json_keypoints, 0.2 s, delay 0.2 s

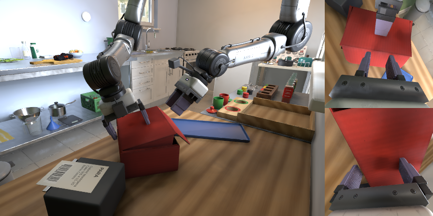R 357 -60 92, -30 23 -93, -74 56 37, 94. L 246 22 144, 51 -39 -77, -60 -80 0, 40. Camera 706 319 346, -75 -56 -36, -61 79 3
{"right": {"points": [392.7, -87.5, 203.7, 399.3, -92.0, 71.1, 315.0, -28.7, 113.5]}, "left": {"points": [184.4, 68.0, 236.1, 228.0, -2.3, 144.1, 263.9, 45.8, 143.9]}}

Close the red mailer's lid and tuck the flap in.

{"right": {"points": [367.3, -68.5, 200.4, 396.9, -90.3, 72.8, 307.3, -23.0, 91.0]}, "left": {"points": [172.2, 77.1, 266.6, 199.6, -14.8, 174.7, 267.8, 76.5, 174.3]}}
